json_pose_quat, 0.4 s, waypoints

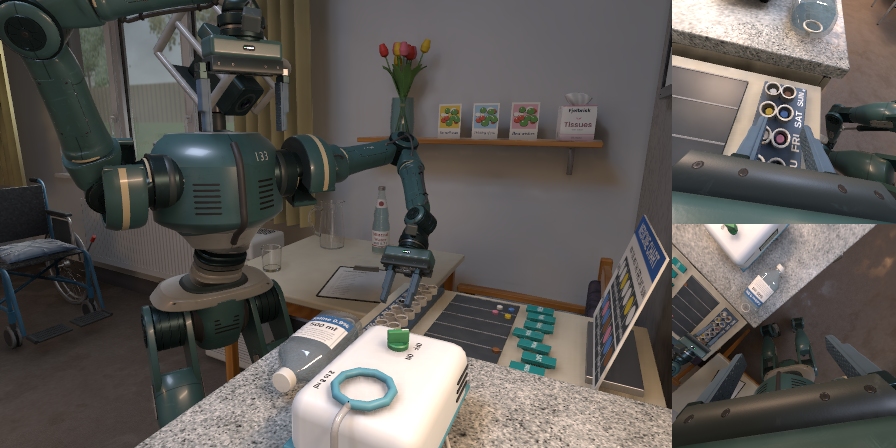R 346 -63 1284, 0 0 -100, 0 -100 0, 110. L 328 274 910, 33 -64 -70, -90 -44 -3, 46. Base. Camera 999 -333 1287, -81 54 -23, 56 83 0
{"right": {"position": [0.346, -0.063, 1.284], "rotation": [0.001, -1.000, 0.000, 0.000], "gripper": 0.110}, "left": {"position": [0.328, 0.274, 0.910], "rotation": [0.195, 0.778, -0.493, 0.337], "gripper": 0.046}, "base": [0.000, 0.000, 0.000]}

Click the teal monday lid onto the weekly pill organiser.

{"right": {"position": [0.347, -0.063, 1.284]}, "left": {"position": [0.325, 0.280, 0.907], "rotation": [0.195, 0.777, -0.494, 0.337]}}
